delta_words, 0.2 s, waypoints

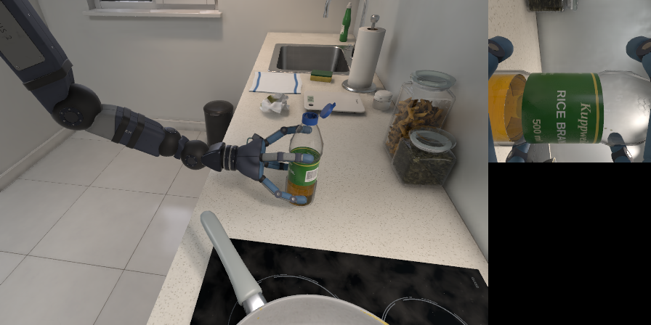R 128 387 507, 99 0 -16, -12 -71 -70, 140, tips 0 -78 147, 78 0 146, 0 78 147, -79 0 146. Base. Camera 488, -1 60 80, 100 1 0

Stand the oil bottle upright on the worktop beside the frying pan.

R open 1i501500500m500500500r500500500 B500500500
